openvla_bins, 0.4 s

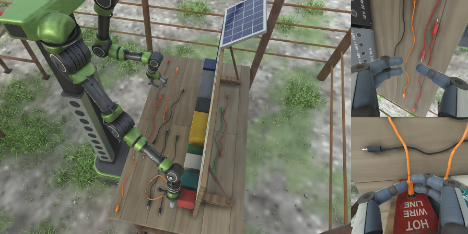R -10 431 1336, 1 47 88, 14 -88 46, 6, tips 0 -10 127, 12 11 129, -12 14 131. L -98 -203 1673, 37 60 71, -91 8 41, 24, tips 0 21 129, 12 -20 131, -12 -20 130. Base. Camera 2248, 0 -56 -83

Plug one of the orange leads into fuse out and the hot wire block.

128 129 129 128 128 128 54 128 118 131 128 139 130 128 136 130 130 129 128 128 128 128 50 128 128 128 128 128 128 128 128 128 129 128 128
